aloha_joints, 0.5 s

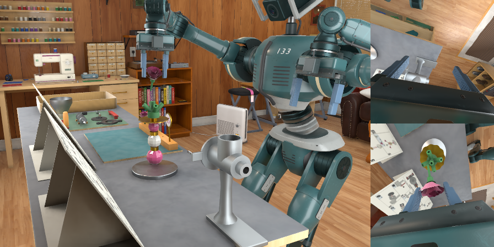R joints 118 24 -99 77 -67 91 157, 521 -94 341, 10 9 -99, -97 25 -7, 55. L joints 127 90 -93 138 -73 105 -130, 289 329 289, 20 0 -98, 0 100 0, 110. Torso joints 344. Base. Camera 1013 921 467, -50 -83 -25, -86 51 0
[2.225, 1.563, -1.629, 2.402, -1.273, 1.831, -2.265, 1.00, 2.063, 0.417, -1.725, 1.342, -1.170, 1.595, 2.739, 0.50, 0.344, 0.000, 0.000, 0.000]

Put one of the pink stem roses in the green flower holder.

[2.225, 1.563, -1.629, 2.402, -1.272, 1.830, -2.265, 1.00, 2.000, 0.102, -1.777, 1.045, -1.171, 1.717, 2.675, 0.40, 0.344, 0.000, 0.000, 0.000]
